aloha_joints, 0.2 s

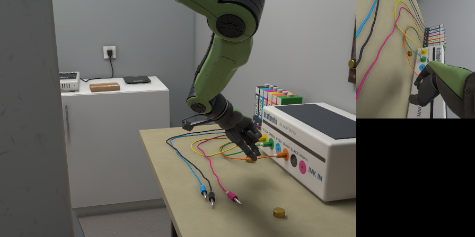R joints -41 55 86 -63 63, 134 -630 87, -54 -38 -75, 67 -74 -11, 16, tips 15 25 124, 15 69 125, 7 43 74, -10 40 66. Torso joints 901. Base. Camera -643 -54 461, 87 -40 -28, -42 -91 -1
[-0.708, 0.962, 1.509, -1.093, 1.100, 0.16, 0.015, 0.025, 0.124, 0.015, 0.069, 0.125, 0.007, 0.043, 0.074, -0.010, 0.040, 0.066, 0.901, 0.000, 0.000, 0.000]

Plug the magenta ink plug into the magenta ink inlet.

[-0.671, 0.902, 1.549, -1.261, 1.191, 0.16, 0.015, 0.025, 0.124, 0.015, 0.068, 0.125, 0.007, 0.043, 0.074, -0.010, 0.040, 0.065, 0.901, 0.000, 0.000, 0.000]
